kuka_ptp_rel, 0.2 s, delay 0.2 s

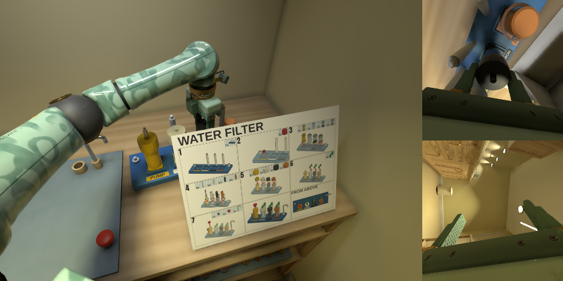R joints 5 21 -120 33 -64 109 -150, -191 -204 744, -79 54 29, 0 -47 88, 110. L joints 75 28 -65 73 111 -123 -134, 562 201 1009, 0 0 -100, -60 -80 0, 55. Torso joints 386. Base. Camera 125 26 1425, 67 23 -71, 33 -94 0

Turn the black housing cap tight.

R: PTP_REL {A1 0.02, A2 0.02, A3 0.01, A4 0.06, A5 0.00, A6 -0.02, A7 0.04}
L: PTP_REL {A1 0.00, A2 -0.02, A3 0.01, A4 -0.07, A5 -0.02, A6 0.01, A7 -0.05}
L: GRIP(52.6)
